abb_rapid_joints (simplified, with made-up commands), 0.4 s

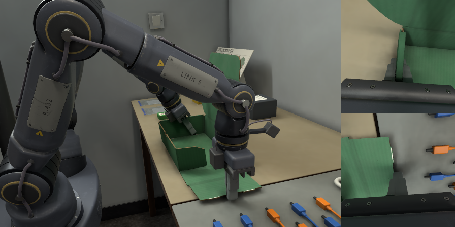R joints 8 26 0 94 -21 59 6, 476 -296 819, 0 4 -100, -4 -100 -4, 0. L joints -36 32 -24 108 -36 22 43, 527 110 822, 49 -1 -87, -2 -100 0, 9. Torso joints 369. Base. Camera 234 -766 1173, 23 93 -29, 96 -26 -8
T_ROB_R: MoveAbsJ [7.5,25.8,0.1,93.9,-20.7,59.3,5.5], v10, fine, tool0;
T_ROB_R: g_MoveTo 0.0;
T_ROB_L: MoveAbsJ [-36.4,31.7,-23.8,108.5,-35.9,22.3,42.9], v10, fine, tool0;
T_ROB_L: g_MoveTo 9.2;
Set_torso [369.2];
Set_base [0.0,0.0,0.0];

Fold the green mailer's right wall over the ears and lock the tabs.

T_ROB_R: MoveAbsJ [13.3,23.3,4.8,89.6,-7.5,66.0,-3.8], v150, fine, tool0;
T_ROB_L: MoveAbsJ [-37.7,33.2,-26.2,109.6,-37.4,19.0,45.6], v30, fine, tool0;
T_ROB_L: g_MoveTo 0.0;
Set_base [0.0,0.1,0.0];
